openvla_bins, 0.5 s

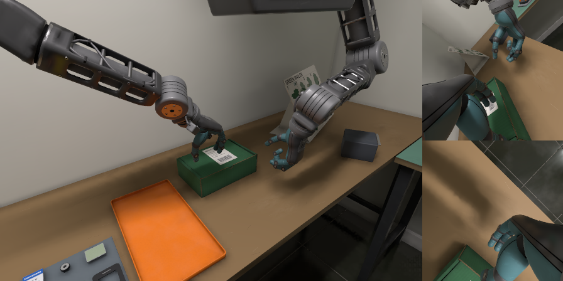R 189 36 727, -56 15 81, 36 93 8, 42, tips 15 18 125, 24 75 125, 7 76 125, -10 40 66. L -11 35 678, -8 80 60, -78 33 -54, 63, tips 15 -8 124, 24 -86 125, 7 -86 125, -10 -41 66. Base. Camera 513, -4 -89 -46

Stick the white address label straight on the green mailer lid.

163 88 113 123 120 120 137 128 126 128 128 129 128 128 129 128 128 128 128 110 139 102 128 130 129 180 128 128 128 128 128 128 128 128 128 128 128 128 128 128 128
